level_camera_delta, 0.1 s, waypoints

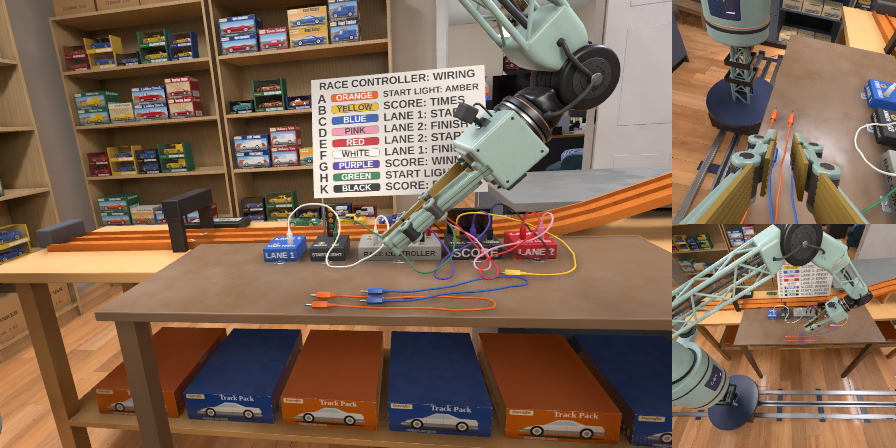R 91 187 621, -74 67 8, 8 -3 100, 20. Base. Camera 303, -2 25 97, 100 7 0

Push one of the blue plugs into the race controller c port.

R487557488499502528500 B500500500
